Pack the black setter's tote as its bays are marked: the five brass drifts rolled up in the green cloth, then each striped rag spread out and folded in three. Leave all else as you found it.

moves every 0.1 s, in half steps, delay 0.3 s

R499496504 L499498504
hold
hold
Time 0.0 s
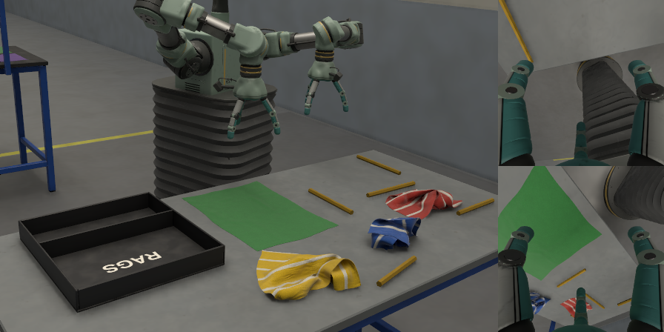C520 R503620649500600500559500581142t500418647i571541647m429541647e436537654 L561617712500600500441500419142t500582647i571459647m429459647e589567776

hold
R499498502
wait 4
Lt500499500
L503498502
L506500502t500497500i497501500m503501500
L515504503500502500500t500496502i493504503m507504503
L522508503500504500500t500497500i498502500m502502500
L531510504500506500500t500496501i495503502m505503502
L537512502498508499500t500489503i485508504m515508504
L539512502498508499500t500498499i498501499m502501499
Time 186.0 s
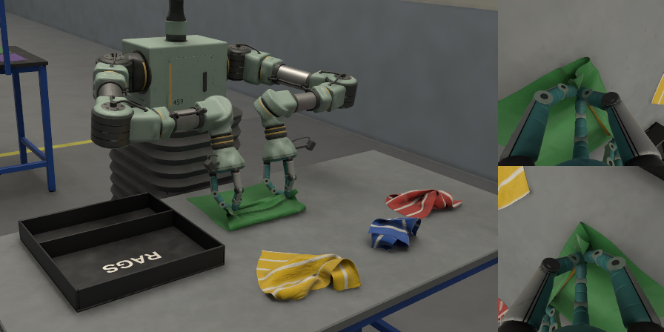C520 R494655592521593471444536575002t500497647i508508647m490506643e424597570 L530655618521593471555464425003t500501646i509491646m488493642e570597681

R485504519504500505500 L485504519503500502500
R485504519 L487504520505500503500
R487506520505500503500 L488506518505500503500
R487506520505500503500 L488506518505500503500
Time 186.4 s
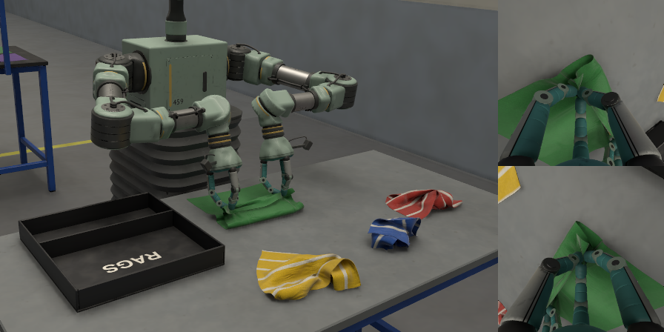C520 R492656595520594473445534576002t500497647i508508647m490506643e424598570 L527656621520594473556466424003t500501646i509491646m488493642e570597682

R486508517505500503500 L488508518505500503500
R487510516505500503500 L488510518505500503500
R489512514505500503500 L489512517505500503500
R489512514 L490512515505500503500
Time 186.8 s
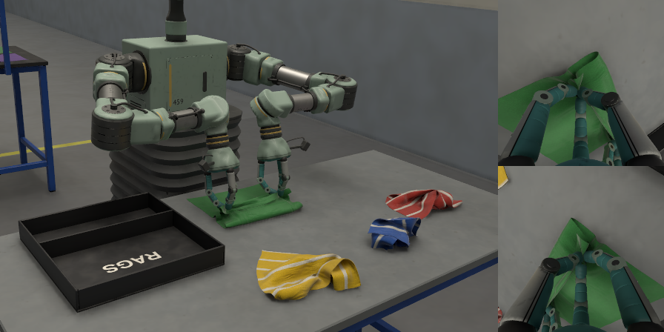C520 R490657598518595475444530577002t500497647i508508647m490506643e424599570 L526657624518595475556469423003t500501646i509491646m488493642e570598682

R490512512502500504500 L491512513
R491510511502500504500 L492510512503500502500
R495506508 L495506508
R497504505502500501500 L497502505
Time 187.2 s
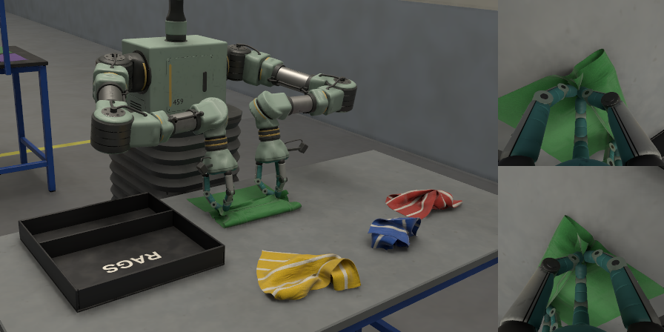C520 R488660601516596478443527578002t500497647i508508647m490506643e424601571 L524660627516596478557472423003t500501646i509491646m488493642e570600682

hold
hold
L499498502
hold
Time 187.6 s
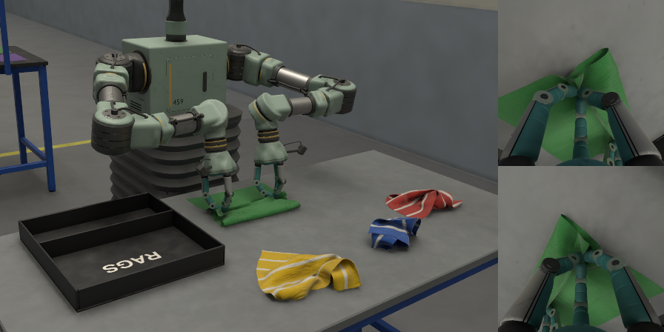C520 R488661602515597479443526578002t500497647i508508647m490506643e424601571 L523661628516596479557474422003t500501646i509491646m488493642e569601682

hold
R498498503
Rt500525482 L498498503
R495498504t500518488i476483482m517490490 L497496505t500484489i477517483m517510491
R494496506t500502496i491492494m507496499 L496496507502500501500t500500497i492509494m508505499
R494496506502500501500t500491499i503499499m499501503 L496496507t500511501i502503500m501500504
R496496507t500491500i504500500m499502504 L496496507t500512501i503501501m500498504
R496496507t500488500i508503500m495504503 L494496506t500514501i506497501m496496503
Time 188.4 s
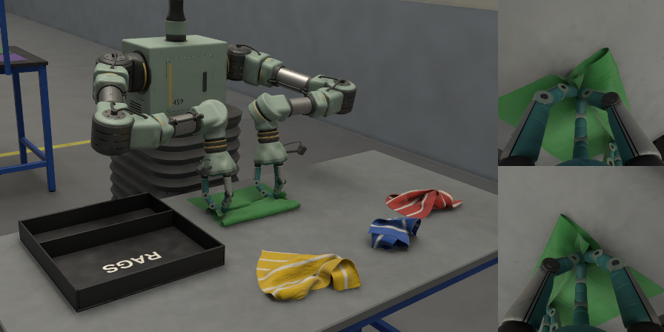C520 R487661602515597479443526578002t500496647i508507647m489506643e424602571 L523661628516596479557474422003t500502646i509491646m488493643e569601682

R496496507t500492501m496503502 L494496506502500501500t500507500i505498501m497498501
R496496507t500493500i506504500m495503500 L494496506t500506500i506497500m495497500
R496496507t500497500 L496496507t500502500
R496494507502500501500t500496500i505503500m495503499 L496494507501500503500t500505500i505497500m494497500
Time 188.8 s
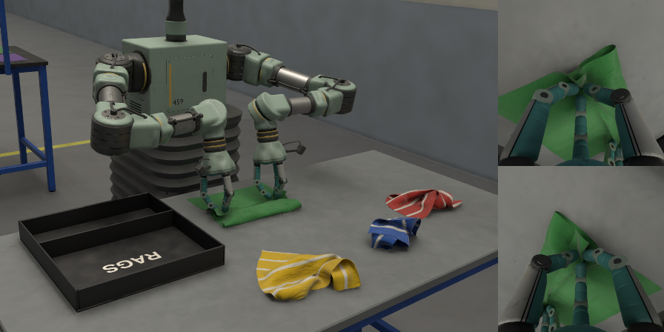C520 R487661602515597480443525578011t500486646i511507646m488507646e423602571 L522661629515597480557475422012t500515647i512493647m488492647e569601682

R495490508t500497500m496502500 L495492508t500503500m496498500
R493484510503498502500t500495500i505502500m495503500 L493484510503500502500t500505500i505497500m495498500
R492476512t500496500i504502500 L491478513503500502500i503498500
R490472515503500502500t500495500i505503500m495503500 L489470514503500502500t500505500i505497500m495497500
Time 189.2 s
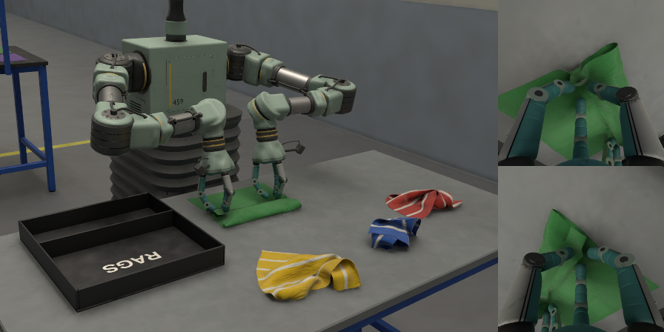C520 R486660603514597480443525578024t500479646i517510646m483510646e424601571 L522660629515597480557475422024t500521647i517490647m483490647e569601682

R486470517505500503500t500496500 L486470517505500503500t500503500i503498500m497498500
R480472527509500508500t500496500i503502500m496502500 L480472527508500505500t500504500i504497500m496497500
R473474537512500510500t500496500i503502500m496502500 L474474536513500509500t500503500i503498500
R467478548516500513500i503502500 L467478548516500513500t500504500i503498500m497498500
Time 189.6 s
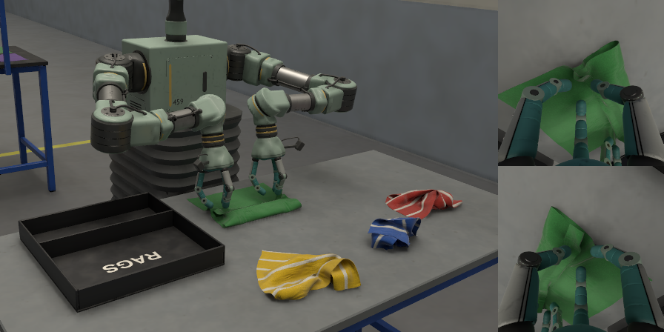C520 R485658605514597482442523578035t500474646i523513646m478513646e424600571 L520658631513597482558477422035t500526647i522488647m478488647e570599682

R461480553517500514500t500496500i504502500m496502500 L461480553517500514500t500503500i503498500m497499500
R460482555518500512500 L458484557517500514500t500503500i503498500m497498500
R460484555518500512500i502501500 L460484555518500512500t500503500m497499500
R468488546515500510500t500499500i501501500m499501500 L468486546515500510500i502499500m498499500
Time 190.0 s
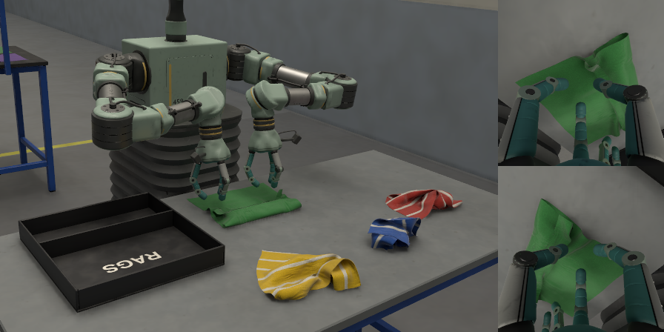C520 R481654610509599488441515580045t500469646i526515646m473515646e424598570 L517654636509599488559485420044t500530647i526485647m474485647e570597681

R475492534511500509500 L477490532512500508500
R487494520 L487494520
L493496510
hold
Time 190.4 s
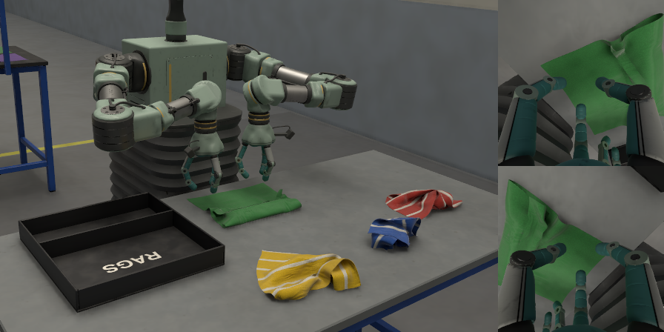C520 R475651619502600497441503581051t500466646i529517646m471517646e425599571 L510651645502600497559496420051t500534647i529483647m471483647e569598681

hold
hold
hold
hold
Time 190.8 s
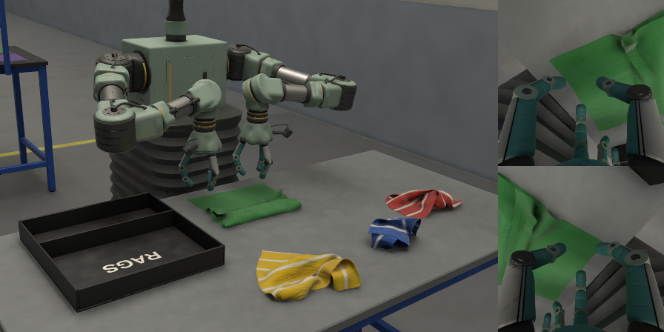C520 R473651621500600500441500581052t500466646i529517646m471517646e426600571 L509651647500600500559500420052t500534647i529483647m471483647e569599681

L497500501
R498498499
hold
hold
R499498502
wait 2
B496500498
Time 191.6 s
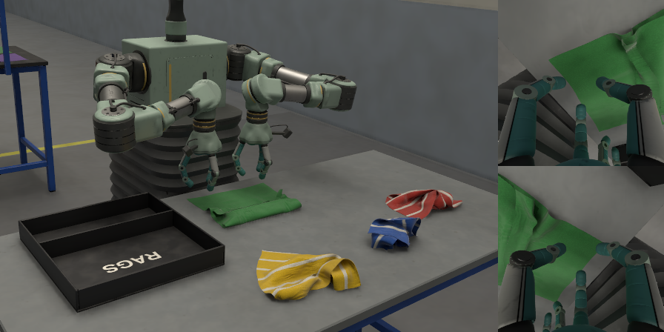C520 R473651621500600500441500581052t500466646i529517646m471517646e425600571 L508651647500600500559500420052t500534647i529483647m471483647e569599680

B484500494
B471500489
B465500487
B471500489
B486500494
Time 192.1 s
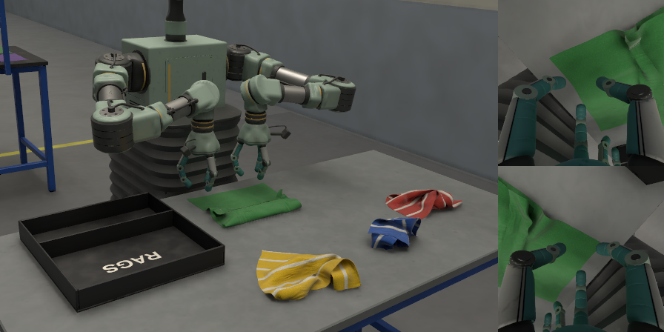C520 R470652623499600501442499581052t500466646i529517646m471517646e423600573 L506652648500600501558501419052t500534647i530483647m471483647e567599682

hold
L515506484
hold
hold
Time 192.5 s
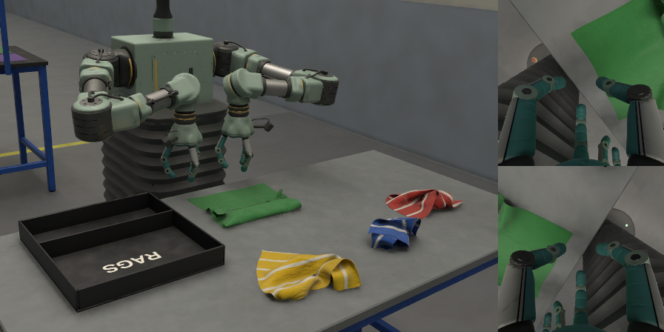C520 R460650633501600499444501583052t500466646i529517646m471517646e412600583 L496650657501600499556499417052t500534647i530483647m471483647e559599687

hold
hold
hold
hold
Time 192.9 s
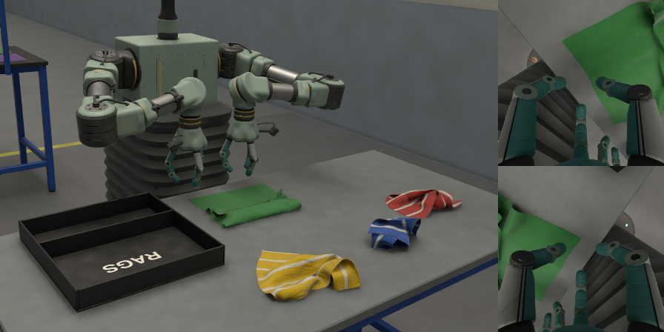C520 R462651630500600500444500583052t500466646i529517646m471517646e412600582 L498651655500600500556500417052t500534647i530483647m471483647e560599686

hold
hold
hold
hold
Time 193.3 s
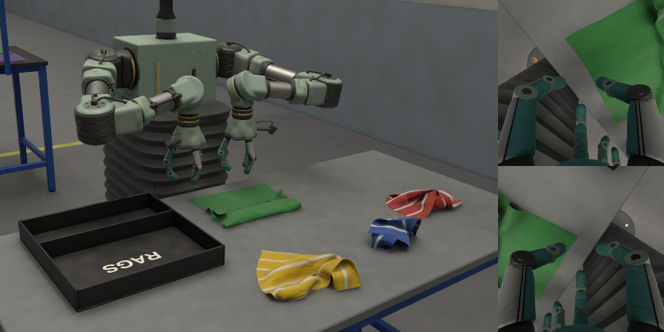C520 R462651630500600500444500583052t500466646i529517646m471517646e412600582 L498651655500600500556500417052t500534647i530483647m471483647e560599686

R501498503500496500500 L501498503500504500500
R502500501500492500500 L502500501500508500500
R503500502500482500500 L505502503500516500500
R505502503500474500500t500501500i499499500m501499500 L507502504500522500500t500499500
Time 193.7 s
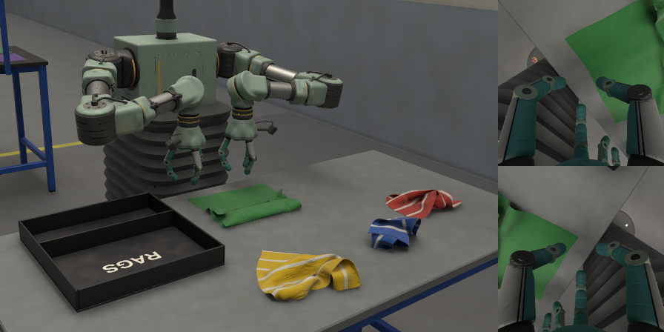C520 R462651630500600500444500583052t500466646i529517646m471517646e412600582 L498651655500600500556500417052t500534647i530483647m471483647e560599686

R508502505500466500500i499500500 L510502507500530500500
R510504507500460500500 L512504508500536500500
R510504507500456500500 L512504508500540500500
R510506507500454500500t500501500i499499500m501500500 L512506508500542500500i499501500m501500500
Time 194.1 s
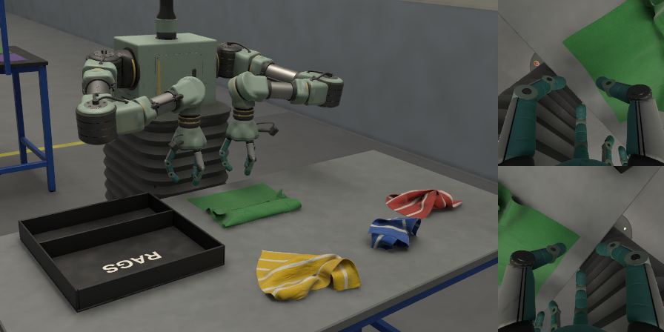C520 R463652630500600500434500575051t500467646i529517646m471517646e413599582 L499652655500600500546500411052t500534647i530483647m471483647e561598688

R511504505498454499500t500500501i500499500m500500501 L512504508500542500500
R509506504500454500500t500499500m500501500 L512504508500542500500
R508504505500454500500t500499500m499500500 L515504507500542500500
R510504507500454500500 L515506507498542499500
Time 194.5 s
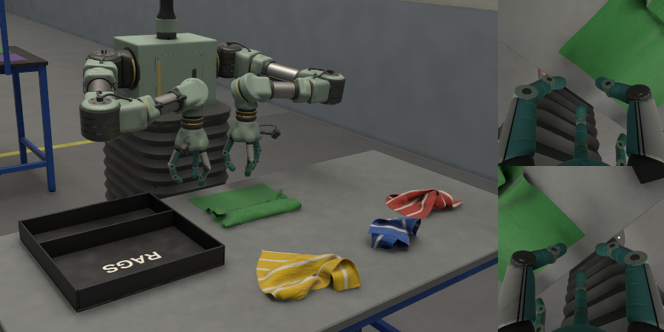C520 R464653631499600500419500559049t500467646i528517646m472516646e415597583 L501653656500600500528500404051t500533647i529483647m471483647e562596689

R510504507500454500500 L513506506499542502500
R511504505501454498500t500501500i499500500m501499500 L512506508500542500500t500499500m501501500
R508506505500454500500m501500500 L512504508500542500500
R508506505500454500500 L512506508500542500500
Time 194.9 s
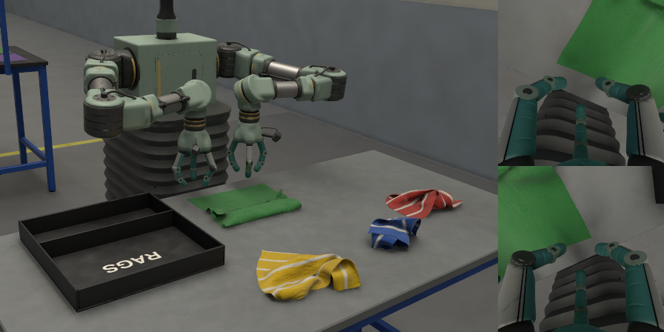C520 R466654632499600500405500533050t500467647i528516646m471516647e417595583 L504654657500600500501500400050t500533647i529484647m471483647e564594692

R508508505498456499500 L510506507500540500500
R507510504498458499500 L508510505500538500500
R505516503501470498500 L507516504500528500500
R503522502 L504522505
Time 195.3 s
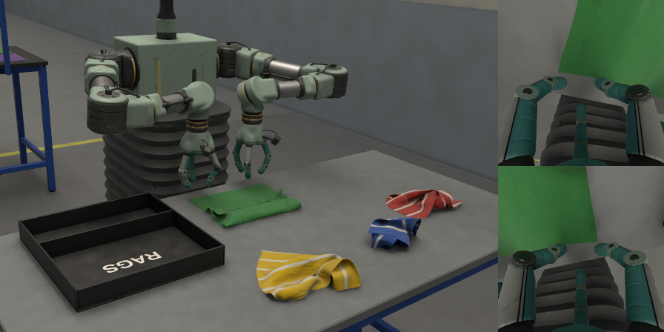C520 R468655632499600500401499510049t500467647i528516646m472516647e419593583 L506655658500600500481500402049t500532647i529484647m472484647e565592694

R503526502 L502526504
R501524503 L501524503
R499518502 L499518502
R499510502 L499510502
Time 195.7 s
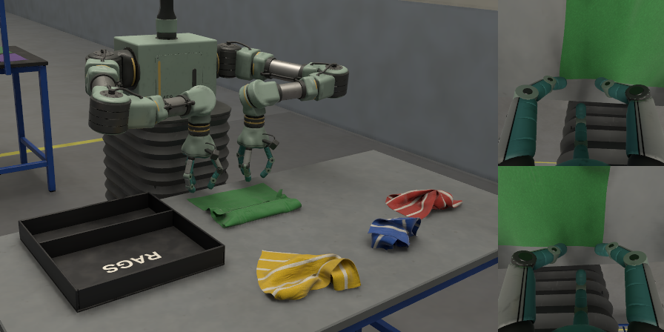C520 R469659633500600500400500494049t500467647i528516646m472516647e420594583 L507659659500600500466500406049t500532647i529484647m472484647e566593696

R499504502
hold
hold
hold
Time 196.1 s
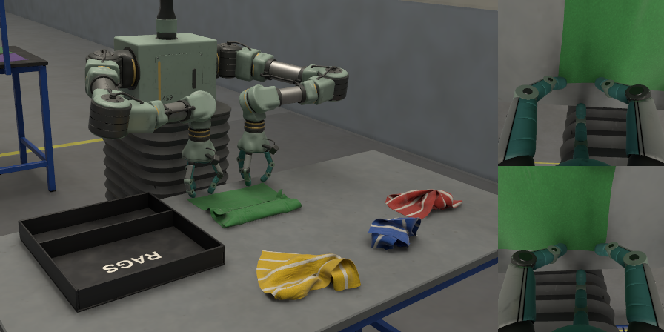C520 R469661633500600500400500494049t500467647i528516646m472516647e420596584 L507661659500600500466500406049t500532647i529484647m472484647e566595696

R499500502 L497500501
R500500500 L498502499
R500502500 L499504497
R501504498497500501500 L499504497
R501504498 L499504497
L498502499497500501500
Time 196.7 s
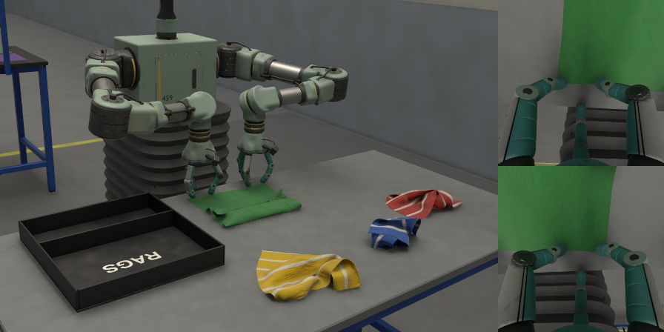C520 R469662633500600500400500494049t500467647i528516646m472516647e420596584 L507662659500600500466500406049t500532647i529484647m472484647e566595696

R500500500
hold
hold
hold
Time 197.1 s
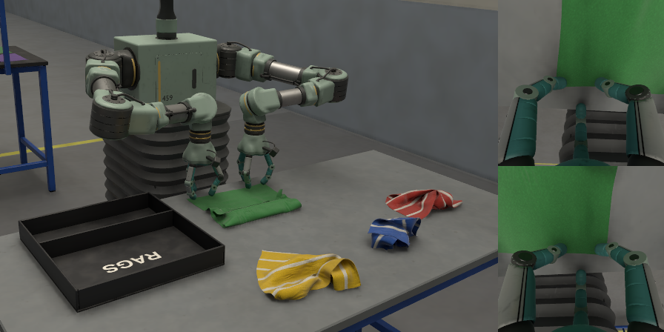C520 R470663632500600499400500494049t500467647i528516646m472516647e420596584 L507663658500600500466500406049t500532647i529484647m472484647e565596696

R499502502 L499502502
R499504502 L499504502
R499506502 L499506502
R499506502 L499508502
R499506502
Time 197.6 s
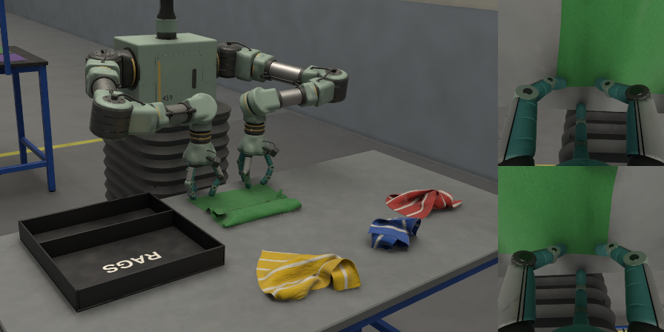C520 R470663632500600499400500494049t500467647i528516646m472516647e420597584 L507663658500600499466499406049t500532647i529484647m472484647e566596696

Rt500504500i497498500m503498500 L498506499t500496500i496502500m504502500
R500506500t500505500i496498500m504498500 L498504499t500495500
R503506499t500505500 L498504496t500495500
R504504498t500505500i497498501m503498501 L499504494t500495500i496502500m504503500
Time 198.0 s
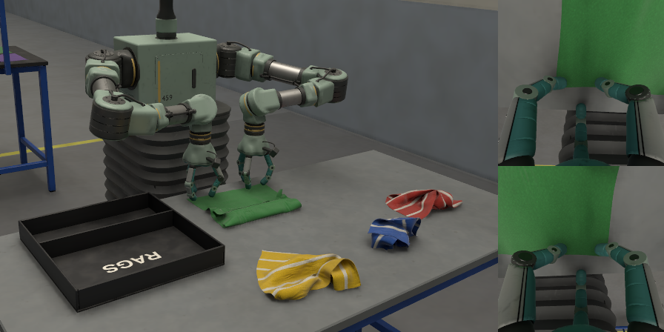C520 R470663632500600499400500494048t500468647i528516646m472516646e420597584 L507663658500600499466499406048t500532647i529484646m472484647e565596696

R504504498t500505500i497498501m503497501 L499504494t500494500m504503500
R506504499t500505500i497498501m503497501 L499504494t500494500i497502501m504503500
Rt500506500i496497500m504497500 L499504494t500494500i497502501m504503500
R506504499t500506500i496497500m505497500 L501506496t500494499i497502500m504503500
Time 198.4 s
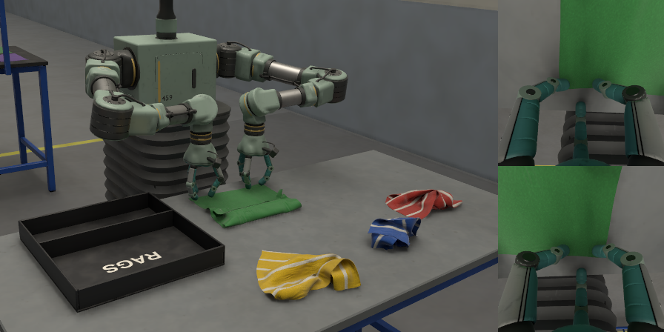C520 R470663632500600499400500494040t500472647i523514646m476515646e421597584 L507663657500600499466499406038t500528647i524486646m477486647e565596696

R506504499t500506500i496497500m504497500 L501506496t500494499i496503500m504502500
R504504498t500501499i496497500m504497500 L501504496503498499500t500499499i496502500m504502500
R504504498i496498500m504497500 L499504494i497502501m504502500
R504504498i496498500m504497500 L499504494i497502500m504503500
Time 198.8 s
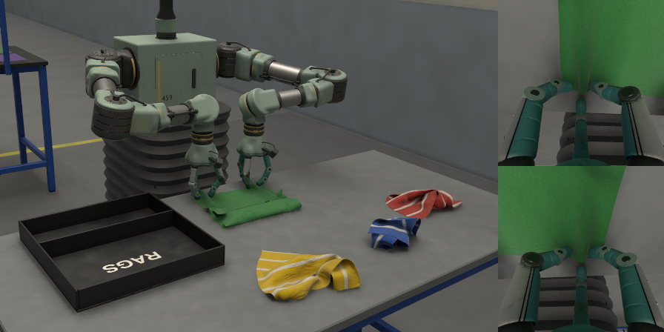C520 R472663632500600499400500494029t500477647i519511646m480512647e421597584 L507663656500600498466498406028t500522647i519488646m481489647e565596695

R506504499i496498500m504497500 L499504494i497502500m504503500
R506504499i497498500m504497500 L499504494t500501501i497502501
R506504499i497498500m504498500 L499504494m503502501
R506504499t500499501i497498501m503498501 L497504493i498502501m503502501
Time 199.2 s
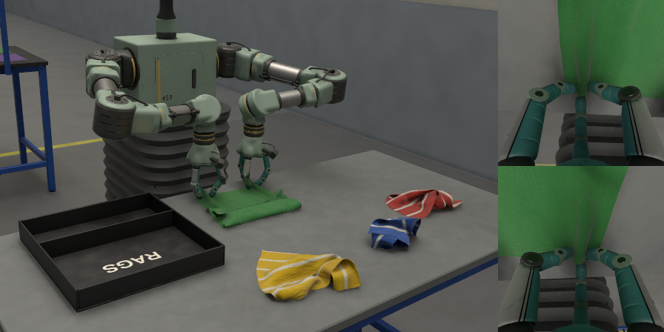C520 R472663632500600499400500494021t500477646i513508646m485509646e422597584 L507663655500600500467500406020t500521646i515491646m486492646e564596694

R507504500m503498501 L497504493i497502501m504502501
R506504499i497498501m503497501 L499506494i497502500m504503500
Ri497498500m504497500 Li497503500m504503500
Ri497497500m504497500 L499504497i497503500m504503500
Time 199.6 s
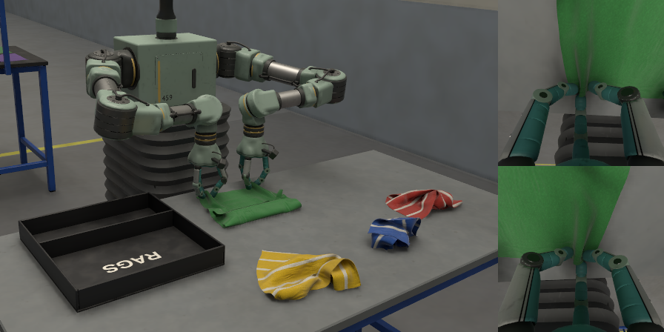C520 R474663632500600499400500494013t500478646i509506646m490507646e423597585 L506663654500600500467500406013t500521646i510494646m491494647e564596693

Ri496498500m505497500 L500504500i497502500m504503500
R500504500i496498500m505497500 Li496502500m504503500
Rt500502500i498500499m502499499 Li499499500
Rt500512495i486493491m514492490 Lt500490496i487506493m513507492
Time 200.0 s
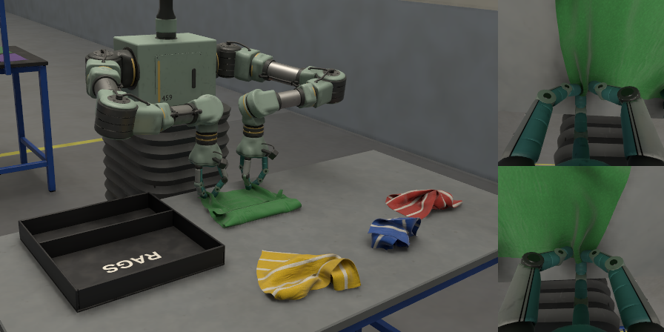C520 R474663632500600499400500494010t500477647i507503647m492504647e423597585 L506663654500600500467500406009t500522647i508496647m494497647e564596693

Rt500521490i475487480m525486480 Lt500480490i476512482m524513481
Rt500524486i469484472m532483472 Lt500474486i468516473m531517471
Rt500520489i469487474m531486474 Lt500480489m531514473
Ri469487475m530487475
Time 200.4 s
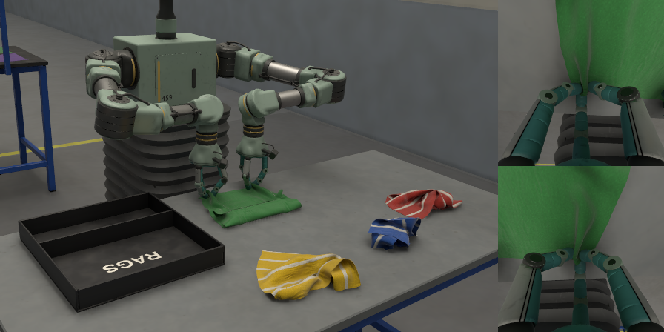C520 R474664631500600499400500494003t500485644i507499646m493500646e423597585 L507663653500600500467500406003t500515644i508500646m495501646e564596693

Li469512475
hold
hold
hold
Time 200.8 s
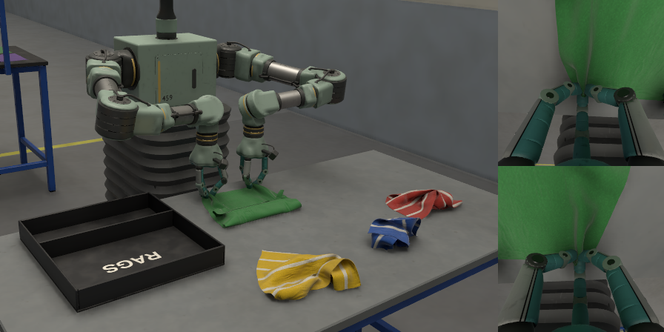C520 R474664631500600499400500494000t500485644i505499645m497500645e423597585 L506663653500600500467500406001t500513644i508501645m496500646e564596693

R498498499 L500500500
R499494497 L501496498
R503488492 L502490497500502500500
R505480492 L504482493
R506474487 L505474492
R506470487501498498500 L507470490
R507468485 L507468490500502500500
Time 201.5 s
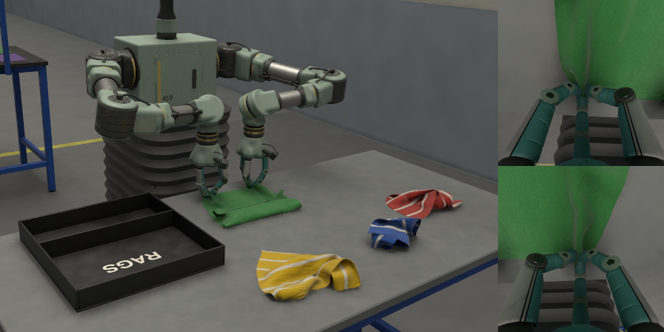C520 R475663631500600499400500494000t500485644i506499645m497500645e423597585 L507663653500600500466500406001t500513644i508501645m496500646e564596692

R508466484 L508466488
R510464480 L509466487
R511464479502500501500 L508464484
R514462475 L511464479
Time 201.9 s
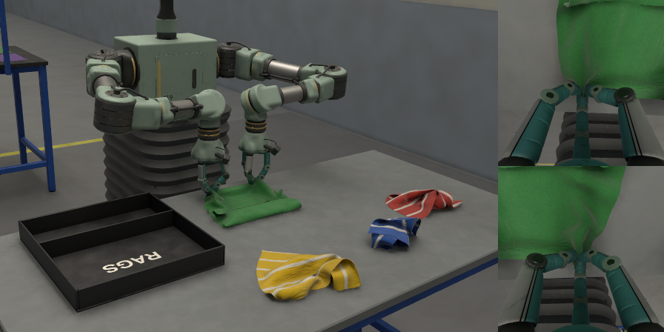C520 R476658628501600500400501493000t500485644i506499645m497500645e422593584 L508658651500600499465499406001t500513644i508501645m496500646e564593692

R512460474 L514462475
R514460471 L514460471
R515458469 L515458469
R516458468 L515458469
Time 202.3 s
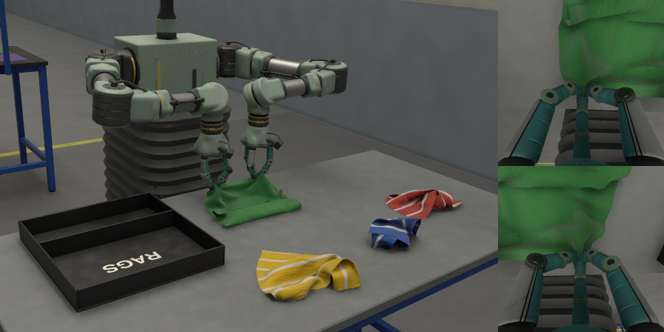C520 R479652624500600501400500493000t500485644i506499645m497500645e421588584 L510652647500600500465500406001t500513644i508501645m496500646e564588692

R517458466 L516456468
R517458466 L517458466
R518460464 L520460463
R521462461 L521464461
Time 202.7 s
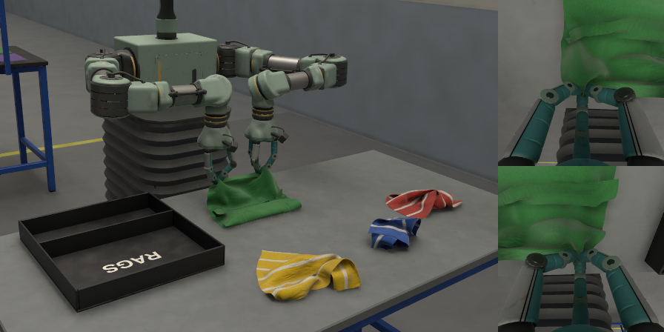C520 R481646619500600501400500493000t500485644i506499645m497500645e421583583 L513646642500600500465500406001t500513644i508501645m496500646e563583691

R522468459 L523468460
R524472456 L526472457
R524478456 L526476457
R524480456 L524480456
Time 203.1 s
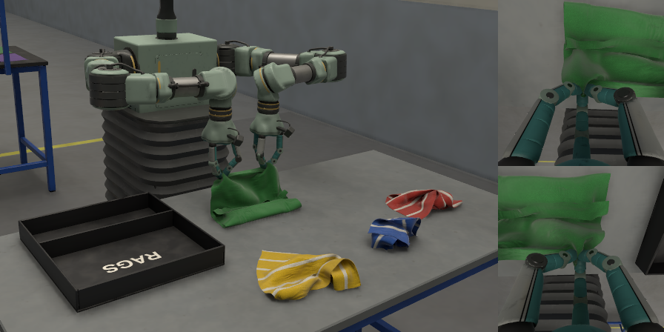C520 R484640613500600501400500493000t500485644i506499645m497500645e420579584 L516641636500600500465500406001t500513644i508501645m496500646e562579689

R523482458 L524482459
R517486466 L519486467
R512490477 L512490477
R506492487 L508492488
